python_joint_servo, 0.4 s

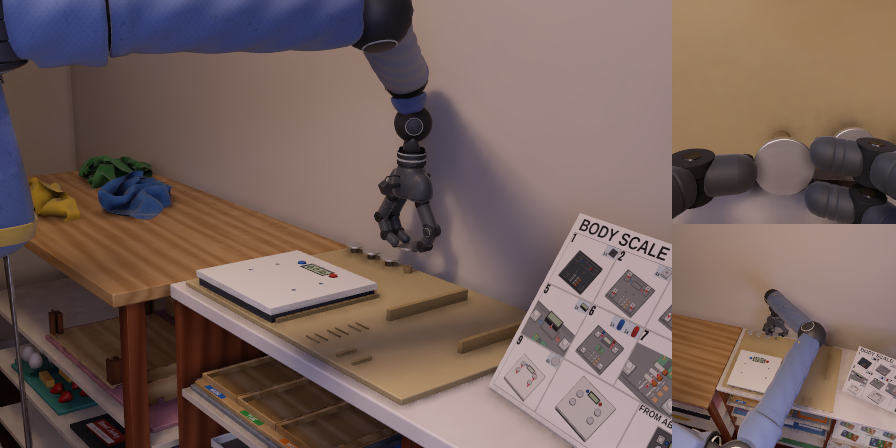R joints 93 16 -114 65 -67 12 51, 960 -92 69, 3 4 -100, -1 100 4, 29, tips 0 -28 158, 15 24 160, -15 24 160. Torso joints 802. Base. Camera -240 -1405 588, 59 77 -26, 80 -61 2
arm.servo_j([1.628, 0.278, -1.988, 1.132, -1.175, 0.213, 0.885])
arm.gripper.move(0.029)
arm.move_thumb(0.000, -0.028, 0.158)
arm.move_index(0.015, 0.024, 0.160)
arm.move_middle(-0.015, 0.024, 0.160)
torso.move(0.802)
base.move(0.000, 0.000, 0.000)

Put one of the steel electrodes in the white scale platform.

arm.servo_j([1.679, 0.408, -1.964, 1.463, -1.189, 0.116, 1.057])
arm.gripper.move(0.014)
arm.move_thumb(0.000, -0.021, 0.155)
arm.move_index(0.015, 0.019, 0.158)
arm.move_middle(-0.015, 0.019, 0.158)
